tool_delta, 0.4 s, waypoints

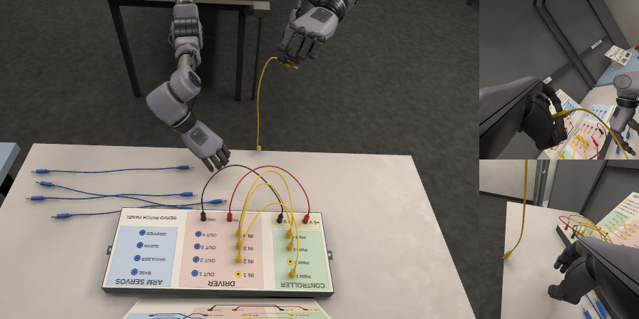R -32 740 585, 21 96 20, 74 -3 -67, 32, tips 14 24 125, 23 70 126, 5 70 126, -13 70 122, -33 71 109. L 122 440 601, -34 85 -39, 50 52 70, 0, tips 16 -35 108, 22 -55 110, 5 -45 62, -12 -43 55, -28 -40 51. Base. Camera 839, 3 79 61, 100 -4 0

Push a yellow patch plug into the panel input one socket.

R496501533500500500499t500500500i500500500m500499500r501499500l500500500 L499473507501500501501t505483491i499517487m500500500r500500500l500500500 B500500500
